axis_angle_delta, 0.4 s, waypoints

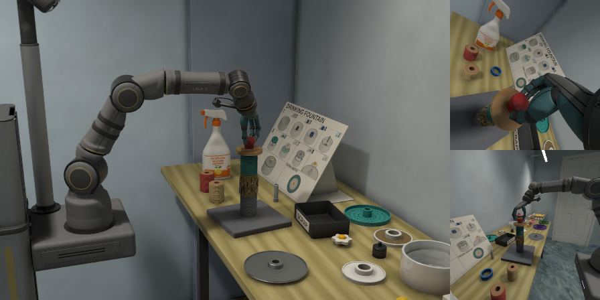R 559 -6 276, -1 -1 -100, 74 67 -1, 37, tips 14 13 105, 18 64 106, 4 62 105. Base. Camera -49 -1522 722, 31 91 -28, 94 -33 0

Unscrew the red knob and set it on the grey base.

position: -0.2 -0.1 0.1; rotation: 0.00 -0.01 -1.00 57.6; gripper: 4.7; thumb: -0.1 -0.4 0.0; index: 0.0 0.6 0.0; middle: 0.0 0.7 0.0
base: 0.0 0.0 0.0
